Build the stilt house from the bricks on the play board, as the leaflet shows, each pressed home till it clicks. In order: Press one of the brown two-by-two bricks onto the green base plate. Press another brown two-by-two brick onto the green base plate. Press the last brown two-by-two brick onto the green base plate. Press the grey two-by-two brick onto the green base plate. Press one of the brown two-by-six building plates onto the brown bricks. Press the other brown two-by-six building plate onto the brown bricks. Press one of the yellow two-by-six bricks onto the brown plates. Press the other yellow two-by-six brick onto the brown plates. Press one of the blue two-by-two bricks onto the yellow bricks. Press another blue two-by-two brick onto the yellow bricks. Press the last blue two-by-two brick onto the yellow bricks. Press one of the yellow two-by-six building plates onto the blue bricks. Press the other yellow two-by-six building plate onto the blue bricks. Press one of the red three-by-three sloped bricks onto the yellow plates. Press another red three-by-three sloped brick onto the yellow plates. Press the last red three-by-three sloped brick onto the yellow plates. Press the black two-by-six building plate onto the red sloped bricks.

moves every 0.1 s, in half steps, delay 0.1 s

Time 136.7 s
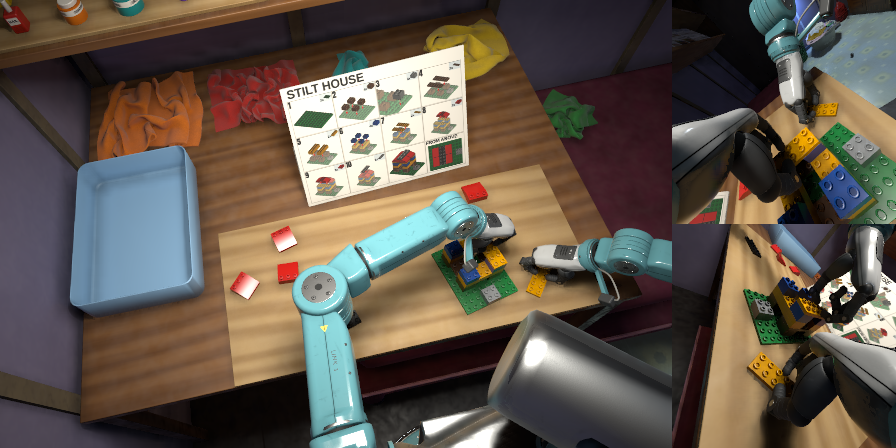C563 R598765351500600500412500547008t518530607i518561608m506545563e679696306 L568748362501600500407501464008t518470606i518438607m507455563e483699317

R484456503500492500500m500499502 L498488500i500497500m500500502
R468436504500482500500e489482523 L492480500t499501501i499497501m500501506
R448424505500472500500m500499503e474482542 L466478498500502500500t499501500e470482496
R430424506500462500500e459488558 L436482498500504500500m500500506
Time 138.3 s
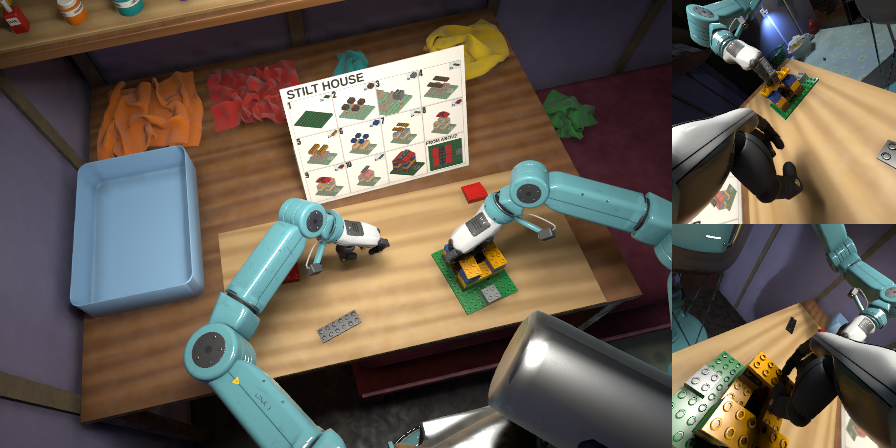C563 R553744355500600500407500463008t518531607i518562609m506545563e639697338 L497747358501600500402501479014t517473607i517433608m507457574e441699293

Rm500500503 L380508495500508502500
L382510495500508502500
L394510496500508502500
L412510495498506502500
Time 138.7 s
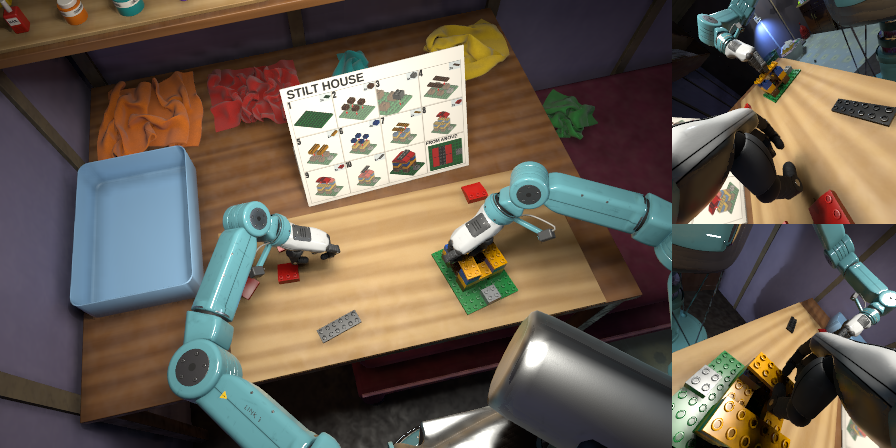C563 R553745355500600500407500463008t518530607i518562609m506545566e639697338 L471749357501600501401501485014t517473607i517433608m507457574e436699287

L444508497498504502500
L472510500
L492510500
L498508500
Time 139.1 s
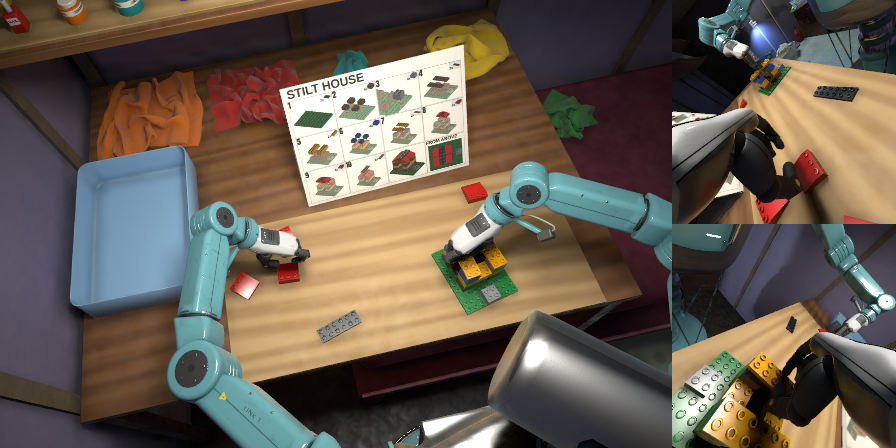C563 R553745355500600500407500463008t518530607i518562609m506545566e639697338 L457751356501600500401500488014t517473607i517433608m507457574e437699287

hold
hold
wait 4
L500502500
R500500498
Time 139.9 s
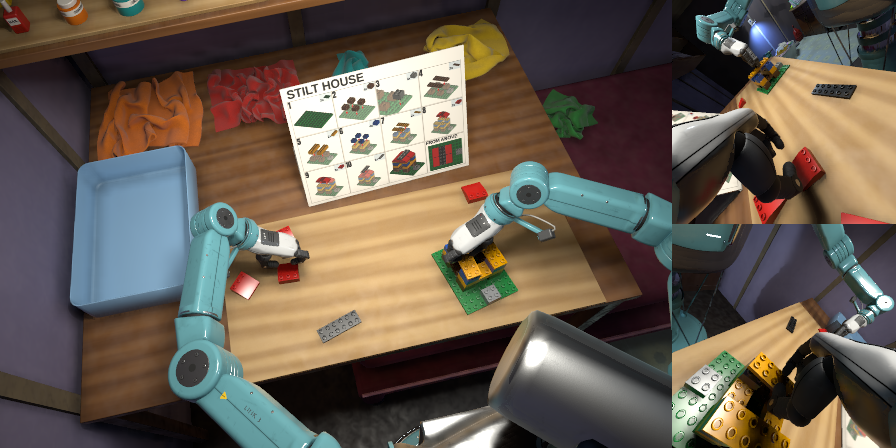C563 R553745355500600500407500463008t518530607i518562609m506545566e639697338 L457752356500600500401500488014t517473607i517433608m507457574e437700287

hold
R500500498
hold
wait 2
Lt500502504i500496506m499500504
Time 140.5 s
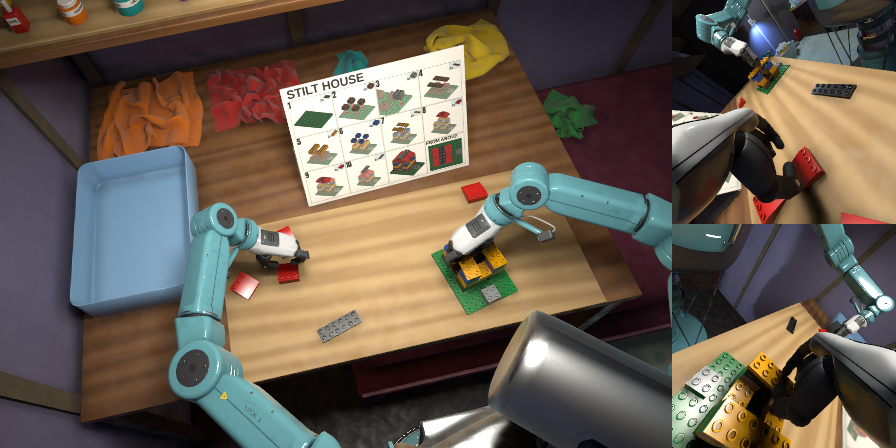C563 R553745354500600500407500463008t518530607i518562609m506545566e639697338 L457752356500600500401500488014t517473607i517433608m507457574e437700287

Lt501512513i500484515m499495522
Lt500526517i503470517m498472544
Lt499533513i504470511m499448545
Lt499526505i505480503m498448529
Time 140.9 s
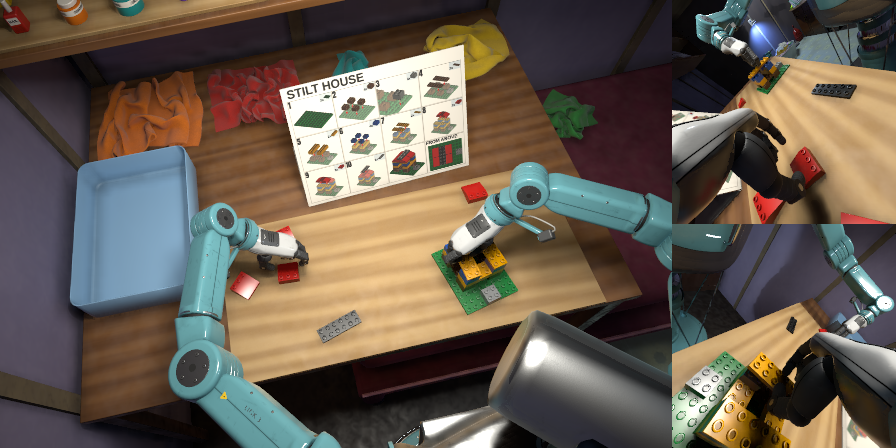C563 R553745354500600500407500463008t518530607i518562609m506545566e639697338 L457752356500600500401500488048t518490622i518410625m504445607e437700287

Lt498514499i505492499m503461509
Lt498506498i503495498m502480500
hold
hold
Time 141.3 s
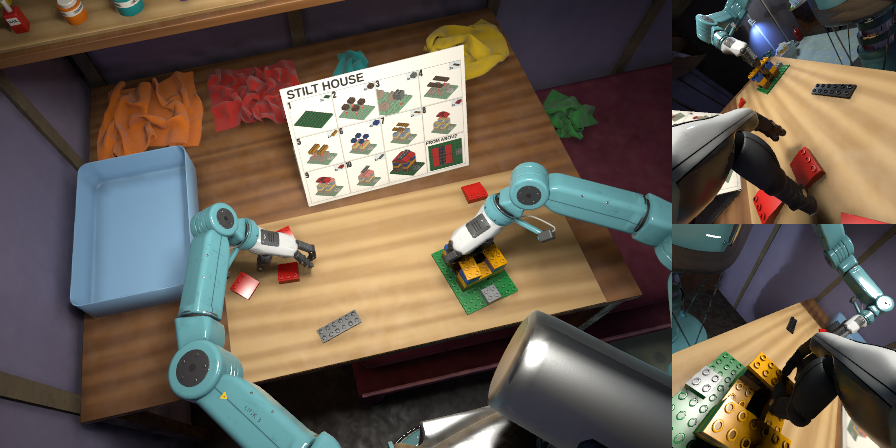C563 R553745354500600500407500463008t518530607i518562609m506545566e639697338 L457752356500600500401500488096t516511623i523399626m506396625e437700287

Lt500501500
Li501496499
hold
R500500500498494502500
R498502502496484506500
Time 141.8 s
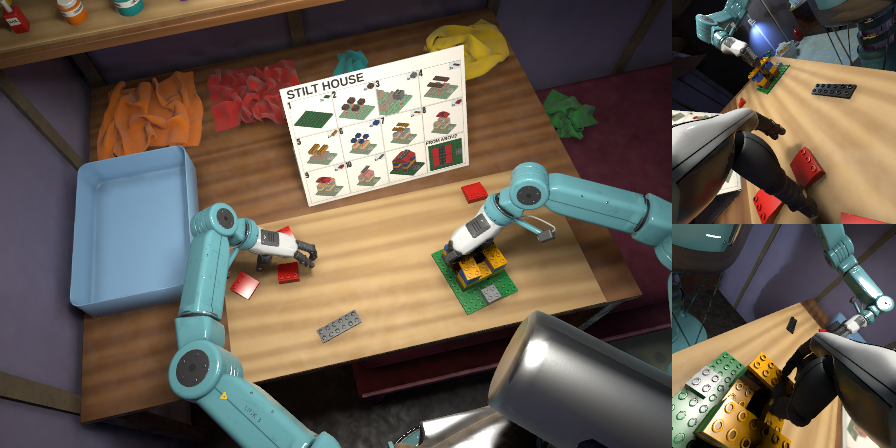C563 R553745354500600500407500463008t518530607i518562609m506545566e639697338 L457752356500600500401500488096t515512623i524396625m506393625e437700287

R498506504496482508500
R498510502
R498510500
R498508500
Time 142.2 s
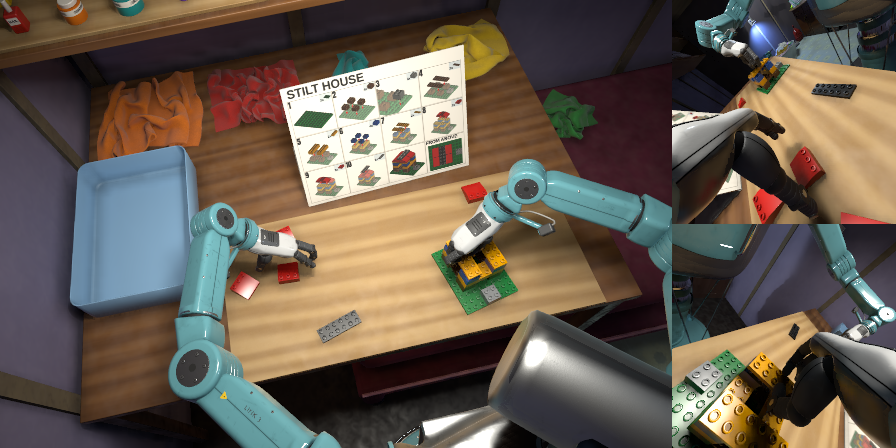C563 R553746355496600498411495454008t518530607i518562609m506545566e638700338 L457752356500600500401500488096t515512623i524394624m506393625e437700287

R500506500
R502504498
R504502498
R504502502
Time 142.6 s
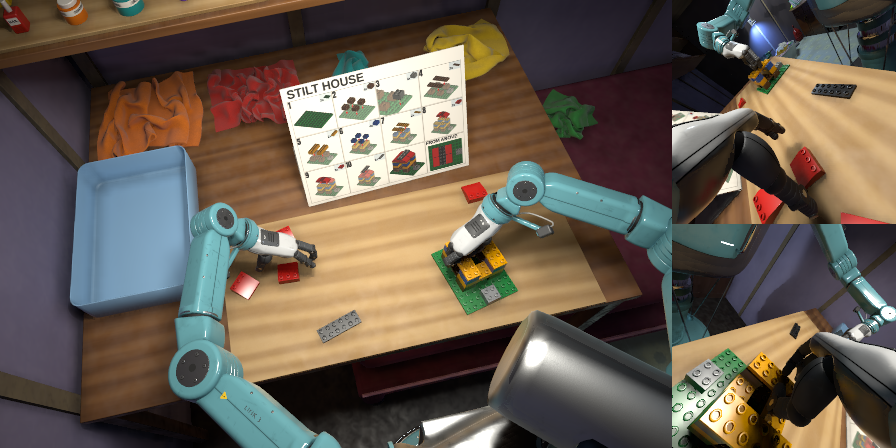C563 R553747355496600498411495454008t518530607i518562609m506545566e638700338 L457752356500600500401500488096t515512623i524394624m506393625e437700287

R502502504i501494497
R498502504t499503498
Ri502493496m500500499
R498502500t499504498m500500498
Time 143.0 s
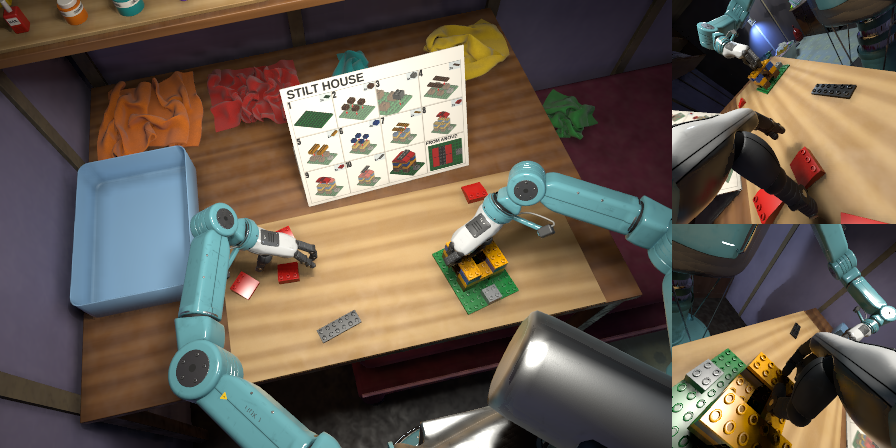C563 R553747355496600498411495454008t518530607i518562609m506545566e638700338 L457752356500600500401500488096t515512623i524394624m506393625e437700287

R500508498i502492496m500500497
R500518498t498505497e500502500
R500528498498498500500
R500534498 L500500502
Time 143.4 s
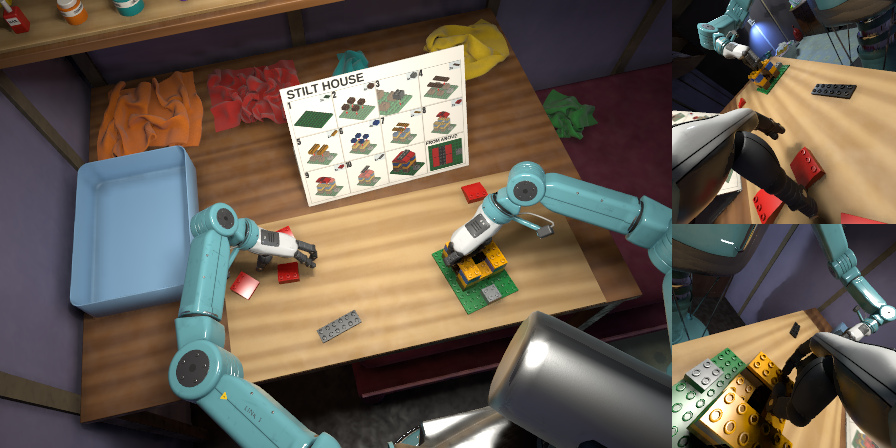C563 R553747355495600498411495455008t518530606i518562608m506545563e638700338 L457752356500600500401500488096t515512623i524394624m506393625e437700288

R500538498t500505498i501492497
R500536496
R500538496
hold
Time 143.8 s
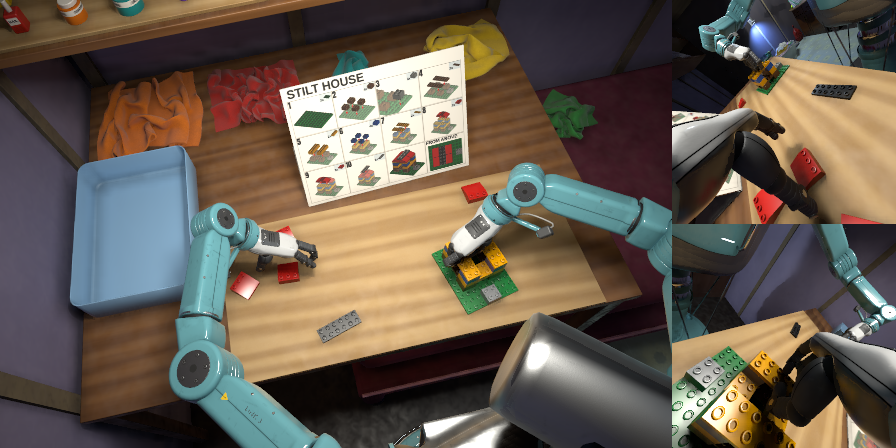C563 R553749355495600498411495454008t519531605i518563607m506545563e638701338 L457752356500600500401500488096t515512623i524394624m506393625e437700288

R498502504500500500500
hold
R498504502
hold
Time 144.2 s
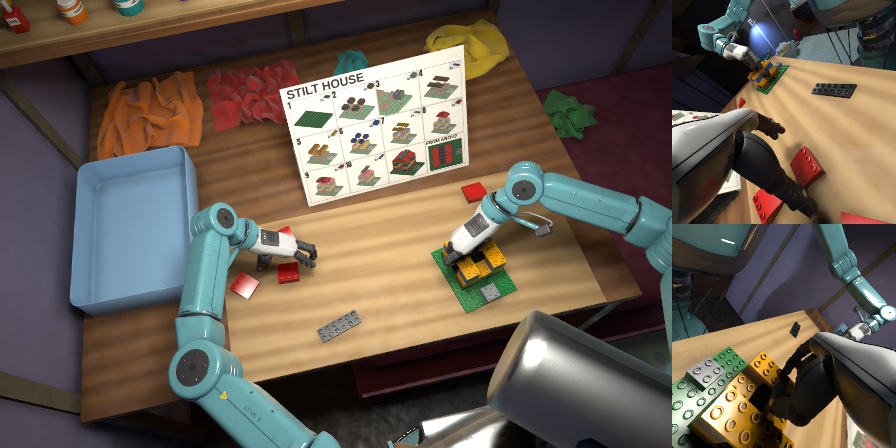C563 R552748356495600498411495454008t519531606i518562608m506545563e637701338 L457752356500600500401500488096t515512623i524394624m506393625e437700288

hold
hold
Rt499506497i501491496 L500506500t500496501i500505501m500506500
Rt500505498i501493497 L500510498500498500500t500490501i500511501m500512500
Rt500502499i500498499 L500510498t500489501i500512500m500513500
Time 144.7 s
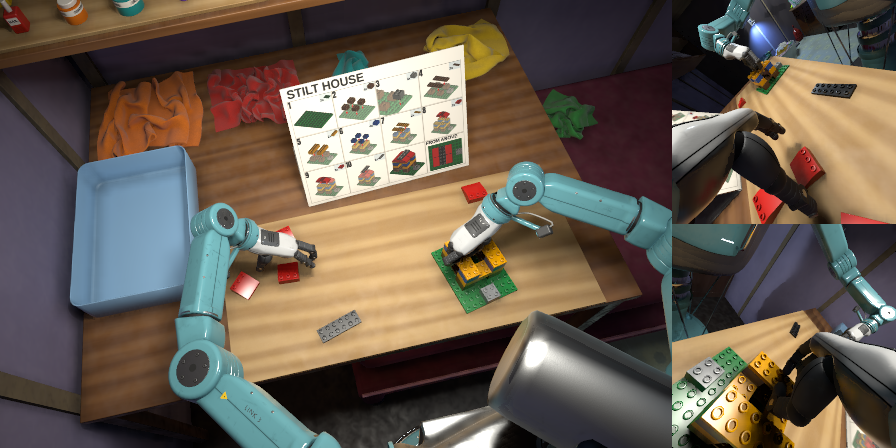C563 R553748356495600498411495454008t518531606i518562608m506545563e637701338 L457753356500600500401500488096t515510624i524398625m506396625e437700288

R500504500t500499500i500501500 L500510498500498500500t500487501i500511500m500513501
R500502500t500498500 L502510498500498500500t500488500i500510500m500511501
R500500500t500497500i500502500 L500512498t500490501i500505501m500505500
R502490500t500496501i500503500 L500522500t500500499i500501500
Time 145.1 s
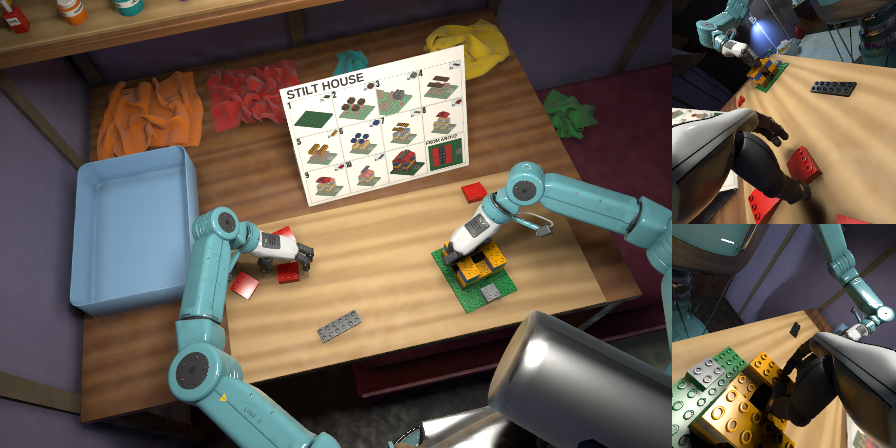C563 R553748356495600498411495454009t518530606i518563608m506545563e637701338 L457755356500600500401500486068t515495625i524412626m506412626e436701287

R508480500500502500500t500496500i500504500 L500532500500498500500t500498500i500502500m500502500
R536474496500508500500t500499500i500504500m500499503 L500532500t500489499i499506499m500507499
R568478494500514498500t499500500m500500506 L500524498t500499500i500501500m500502500
R598486490500520498500i499501500m500500506e596480456 L502514500t500496500i500504500m501505500
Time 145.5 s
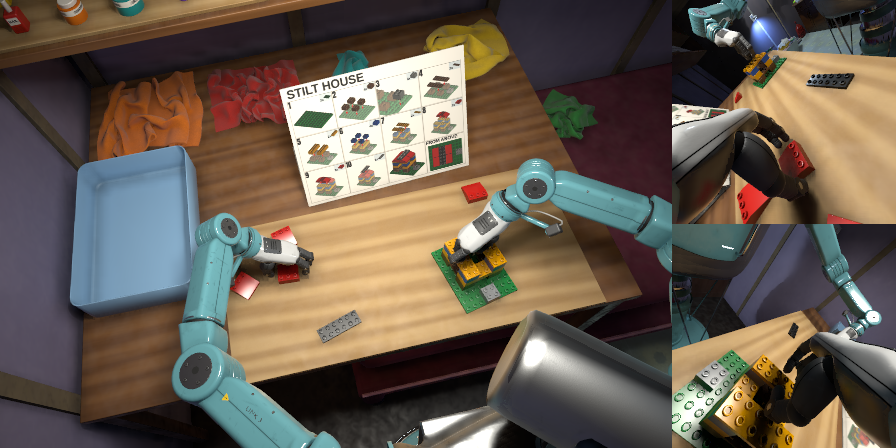C563 R558744355495600499410495458014t518526606i518567608m506544564e641699337 L457761356500600500401500485057t515488624i523416625m506416625e437703287

R615494487500524496500m500500506 L500508500t500494500i500508500m501509501
R625496487500526496500m500500505 Lt500489500i500512500m500512500
R625498487500526496500m500499505 Lt500490500i500511500m500507500
R625496487498526496500 Lt500488498i500505499m499505498
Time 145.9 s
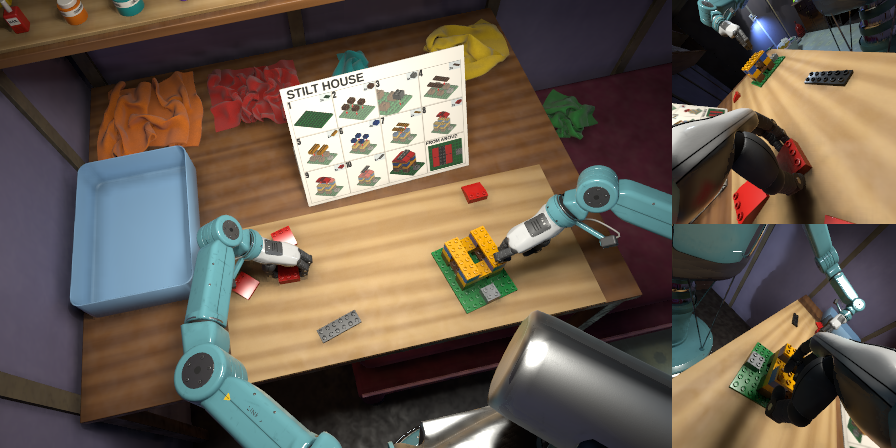C563 R582743353497600500403497475014t517527607i517568608m506544572e662696325 L457762356500600500401500486045t516484625i524424626m507424626e437704287

R621498487498526496500 L500500500t502473493i499511498m499512496
R612498490500524496500 Lt504460486i498517495m499518493
R596500490500520496500 Li498518496
R562504494498514498500 Lt503460485i498522494m500522492
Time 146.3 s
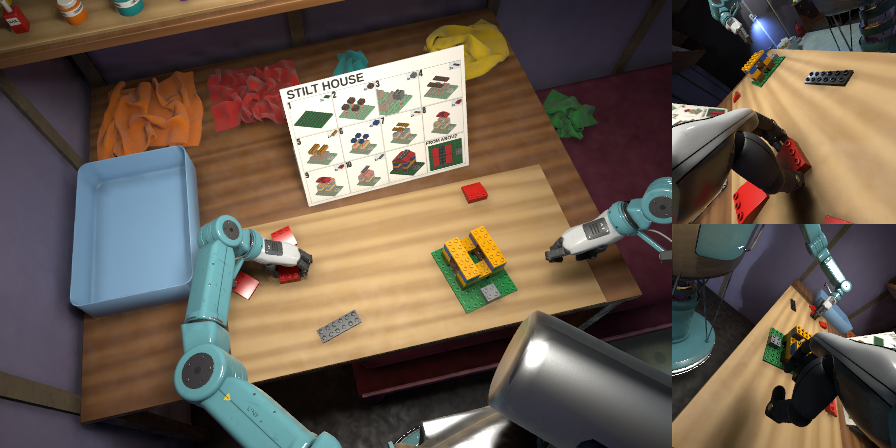C563 R607742350499600500400499493014t517527607i517568608m506543574e679691306 L457762356500600500401500485041t516480624i524424625m506424625e437704287

R532508498 Lt503462487i498522495m500522493
R512508499 Lt503465488i498520495m500520493
R502506500 Lt502468490i498518496m499518495
R500504500 Lt502471492i499515497m499515496
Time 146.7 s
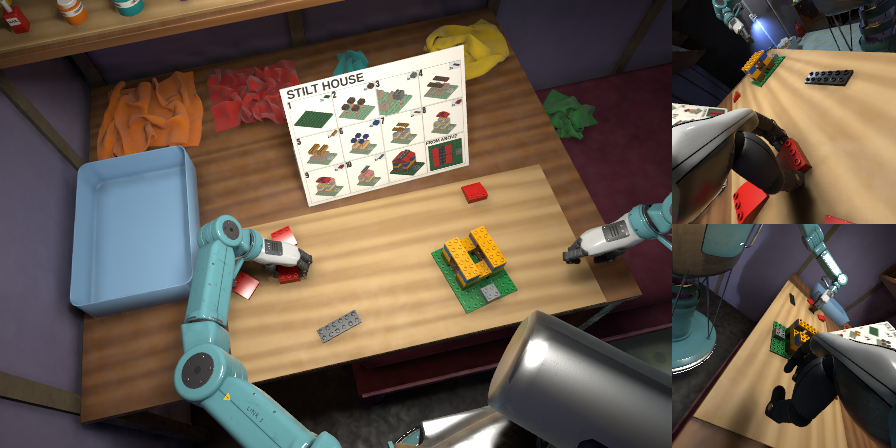C563 R614743349500600500400500497014t517527607i517568608m506543574e683689299 L457762356500600500401500485041t516481624i524425625m507425625e437704287

Lt501474493i499514497m499514496
R500502500 Lt501477494i499513498
Lt501478495i499512498m499513497
Lt501479495i499511498
Lt501476495i499512498
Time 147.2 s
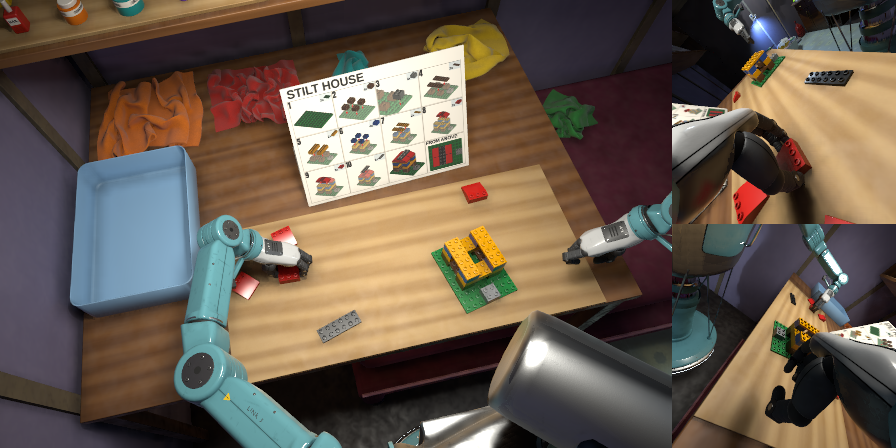C563 R614744349500600499400500497014t517527607i517568608m506543574e683690299 L457762356500600500401500485042t515482624i524425625m506425625e437704287

Lt502475494i499513498m500513496
Lt502473493i498514497m500514496
L500498500t503467490i498516496m500517494
L502490500t504460486i498520495m499520493
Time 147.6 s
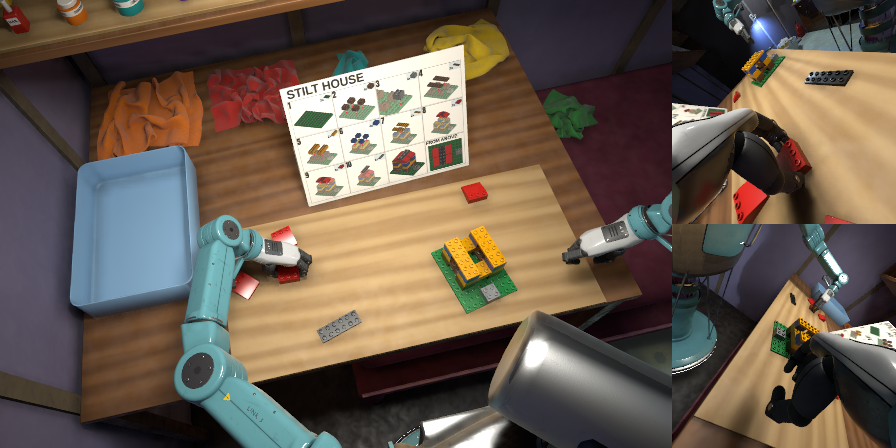C563 R614744349500600499400500497014t517527607i517568608m506543574e683690299 L457762356500600500401500485042t515482624i524425625m507425625e437704287

L506478500t504459485m499521493
L530468502500498500500t504459485i498520495
L560464507500496500500
R500500500 L591466511500494500500e500488506
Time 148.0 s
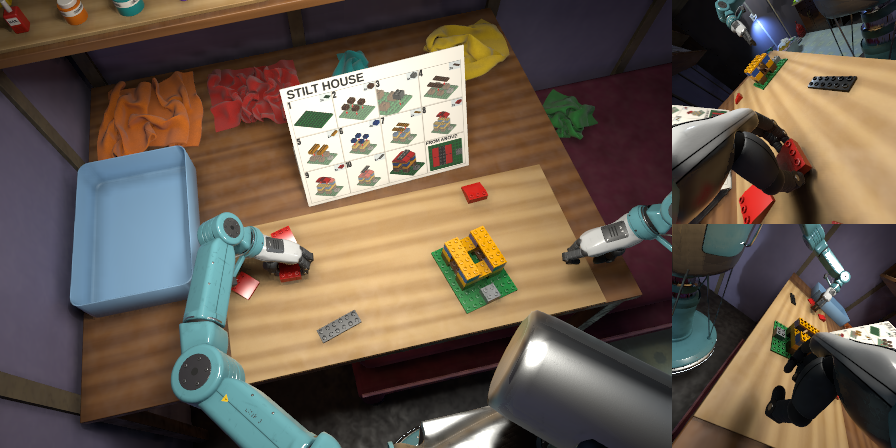C563 R614744349500600499400500497014t517527607i517568608m506543574e683690299 L460758356500600500401500485041t515481624i524425625m506425625e437703286

L609472512500492500500e507490514
L617474509500492498500e515496523
L619474509500492498500e522496527
L619472511500492498500e528494534
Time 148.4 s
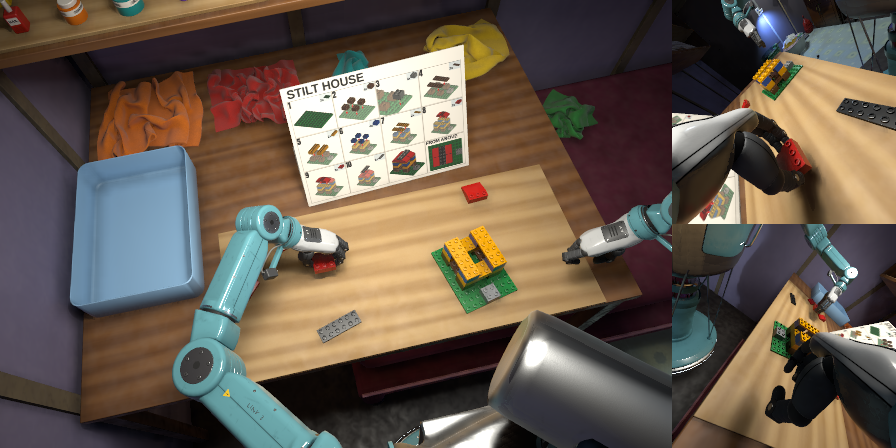C563 R614744349500600499400500497014t517527607i517568608m506543574e683690299 L481751358499600499402499480041t515481624i524425625m506425625e438701289

L619472511500492500500e532492540
L617474511500492500500e538492542
L617472511502492498500e545490545
L617472511502492498500e553486547
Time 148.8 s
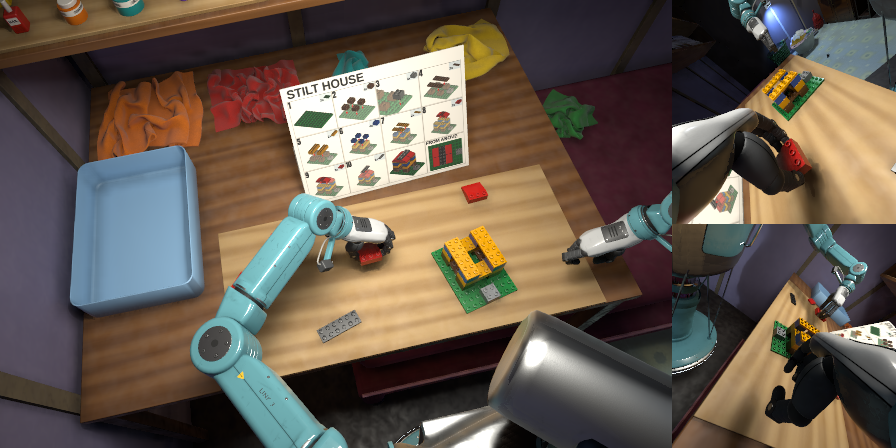C563 R614744349500600499400500497014t517527607i517568608m506543574e683690299 L507746360499600499403499474041t515481624i524425625m506425625e445699297

L619474509500492500500
L619476511500490500500
L617482511500490500500
L617488511500492498500
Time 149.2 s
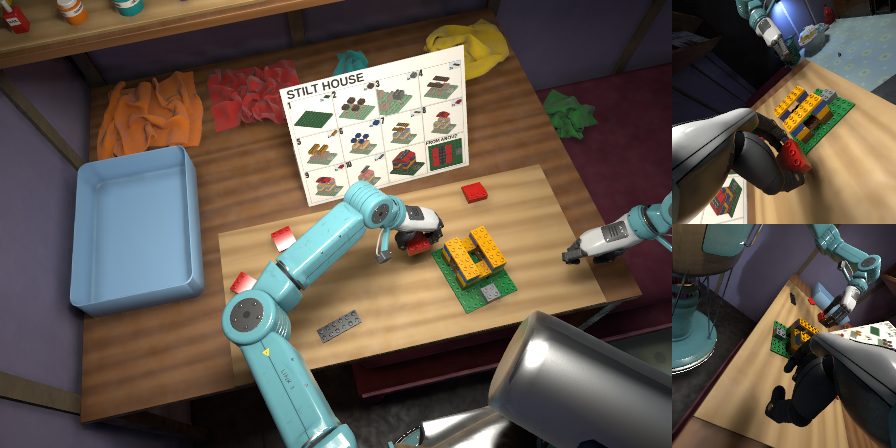C563 R614744349500600499400500497014t517527607i517568608m506543574e683689299 L532740363499600499405499468041t515481624i524425625m506425625e458696308

L617494511502492498500e584488537
L605498508502492500500e580486529
L585500507502494500500e569492522
L552504505e545500511
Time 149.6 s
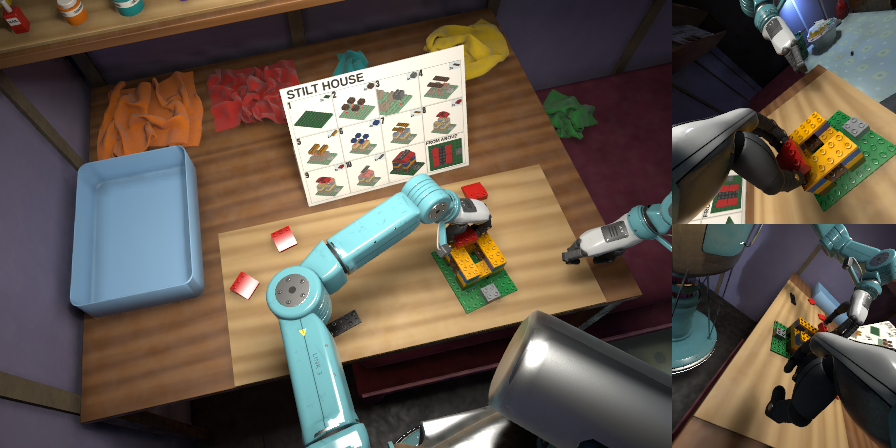C563 R614744350500600499400500497014t517527607i517568608m506543574e683689299 L556738365499600499407499462041t515481624i524425625m506425625e476694316

L526508502
L508508502
L502506500
L500504500500498500500
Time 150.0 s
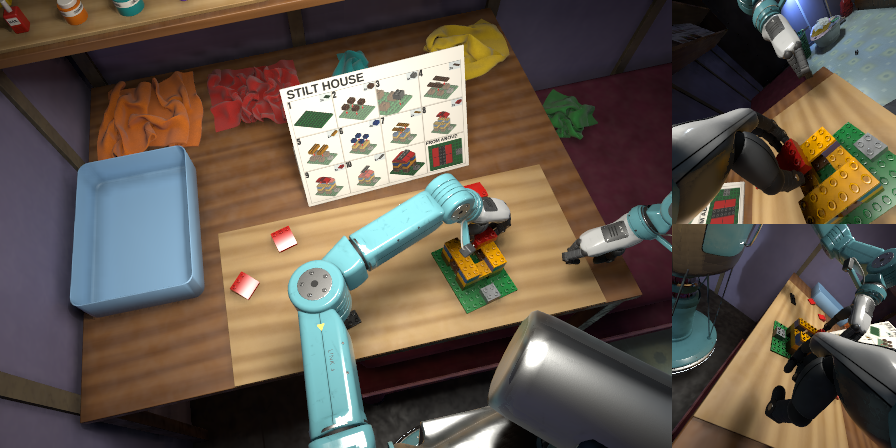C563 R614744349500600499400500497014t517527607i517568608m506543574e683689299 L564740366499600500408499461041t515481624i524425625m506425625e483694317

hold
hold
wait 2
L500506500
L502512500500498498500
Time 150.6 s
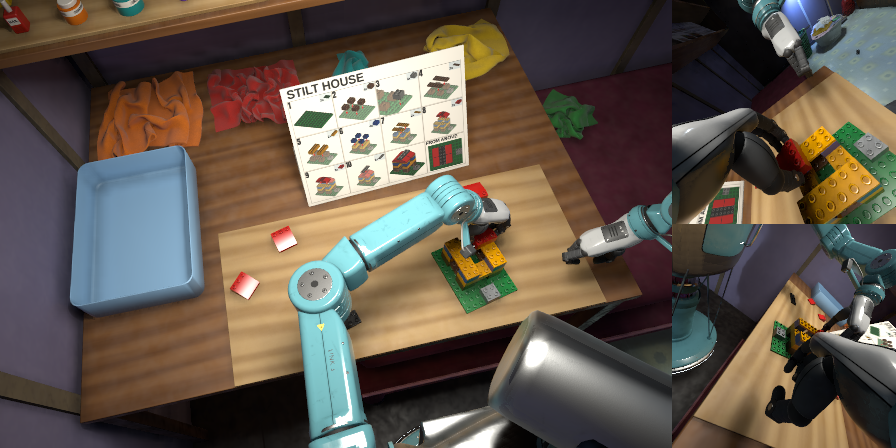C563 R614744349500600499400500497014t517527607i517568608m506543574e683689299 L564740366500600500408499460041t515481624i524425625m506425625e482694317

L502512500
L502508500500500500500
L500504500
L498504502
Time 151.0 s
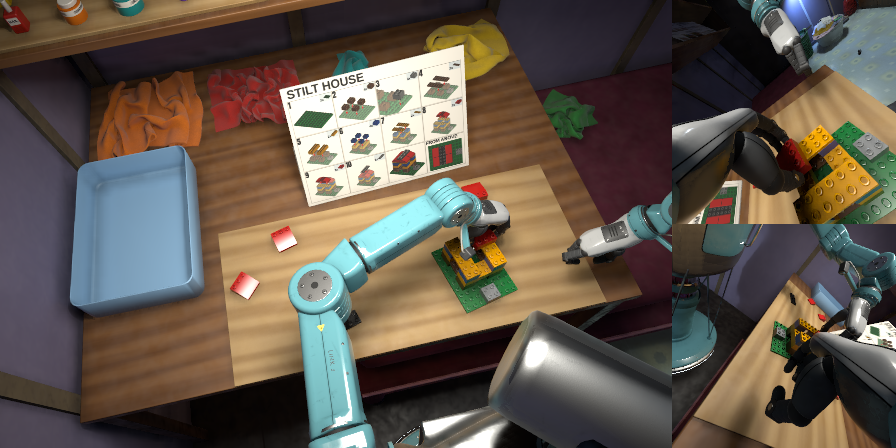C563 R614744349500600499400500497014t517527607i517568608m506543574e683689299 L564742366500600500409500460041t515481624i524425625m506425625e482696317

L496502500
L496502498
L500502496
hold
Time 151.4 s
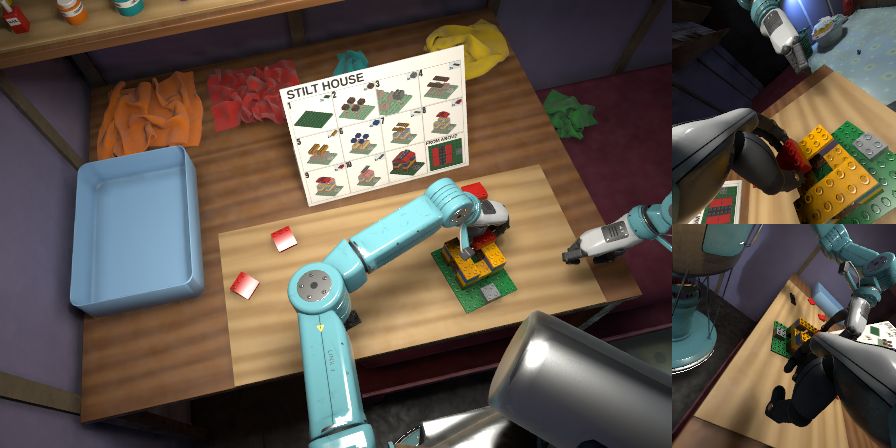C563 R614744349500600499400500497014t517527607i517568608m506543574e683689299 L564742365500600500408500460041t515481624i524425625m506425625e482696317

L502504500
L502506502
L502512502
L502520500498500502500
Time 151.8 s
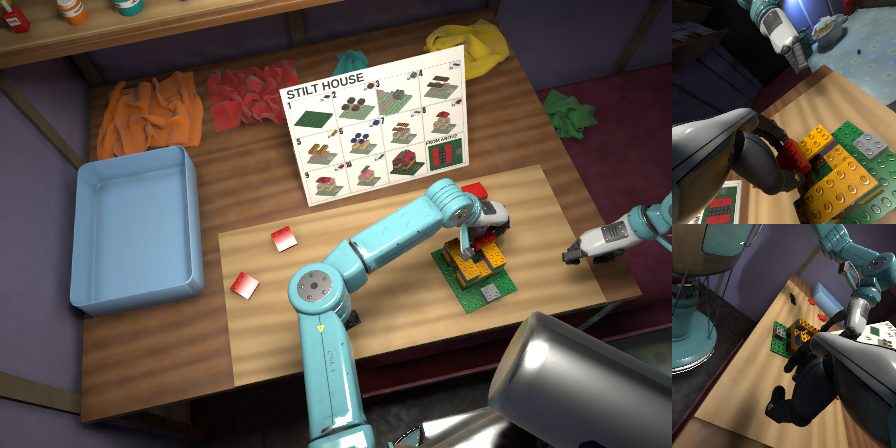C563 R614744349500600500400500497014t517527607i517568608m506543574e683689299 L564742365500600500409500460041t515481624i524425625m506426625e482696317

L500526500498500504500
L500532500496500506500
L500530500
L500532500
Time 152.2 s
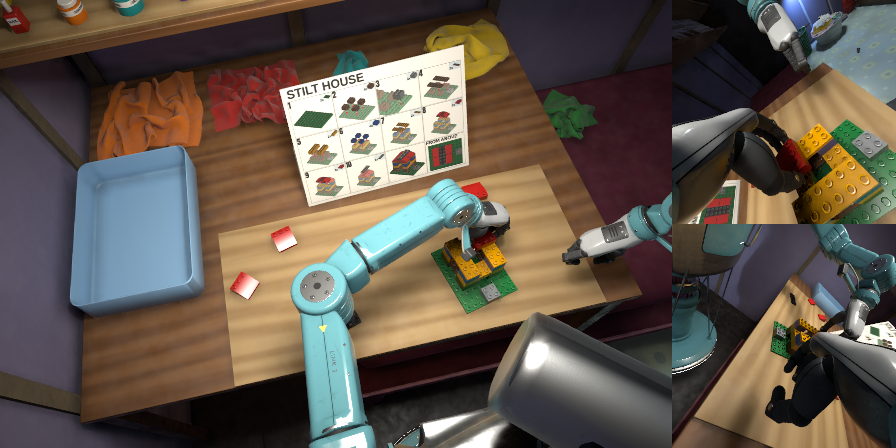C563 R614744349500600500400500497014t517527607i517568608m506543574e683689299 L564743365499600499409498460041t515482624i524426625m506426625e483696317

hold
L498532500
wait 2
R493500512500502500500 L498518500t503462488i498516496m499516495
R483498525 L498506500t502473494i499511498m500512497
R465494548500502500500 L498502500t501491499i500504500m500504499
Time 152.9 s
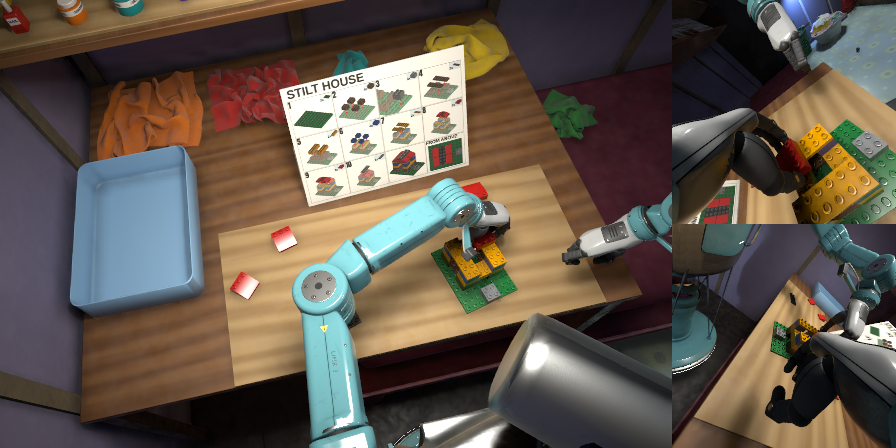C563 R613744350500600500400500498014t517527607i517568608m506543574e682690300 L564743365498600499409498460041t515483624i523427625m506427625e484696317

R448492569500504500500e458512569 L498502500t500501500i501500500m501500500
R433490584500506500500e443506583 Lt500501500i500499500m500499500
R427488592502506498500 Lt500501500i500498500m500499500
R425488596502506498500 L500500500t500502500i499498500m500498500
